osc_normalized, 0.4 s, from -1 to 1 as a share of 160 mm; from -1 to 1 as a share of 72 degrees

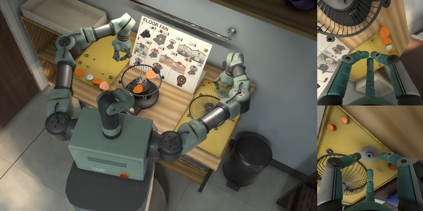R 584 -458 829, 0 0 -100, -17 -99 0, 50, tips 0 -33 147, 29 16 146, -28 16 147. L 558 122 973, -4 18 -98, -92 37 10, 6, tips 0 10 147, 10 -6 146, -10 -6 147. Base. Camera -461 -213 2167, 54 6 -84, 18 -98 5

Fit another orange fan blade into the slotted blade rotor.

[0.000, 0.002, 0.001, 0.000, 0.000, 0.000, 0.29, 0.000, 0.000, 0.000, 0.000, 0.000, 0.000, 0.000, 0.000, 0.000, -0.189, 0.184, -0.251, 0.017, 0.033, -0.486, 0.42, 0.000, 0.049, 0.001, 0.048, -0.030, 0.000, -0.042, -0.030, 0.001, 0.000, 0.000, 0.000]
